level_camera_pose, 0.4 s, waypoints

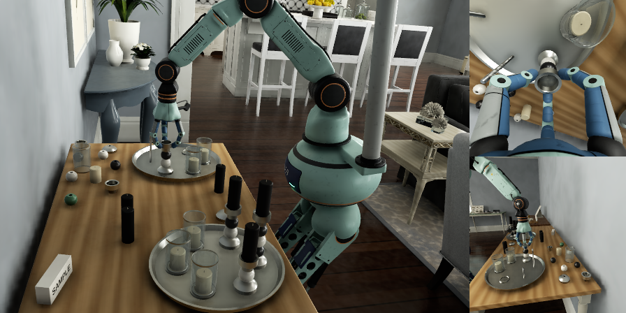R -189 533 1329, 0 100 0, 30 0 -95, 37, tips 0 -26 146, 24 14 146, -23 13 146. Base. Camera 650, 4 39 92, 100 -9 0
R453633582500600500530500405037t500500500i500500500m500500500 B500500500

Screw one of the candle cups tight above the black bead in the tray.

R453633582500600500450500414022t500517493i480488490m518490491
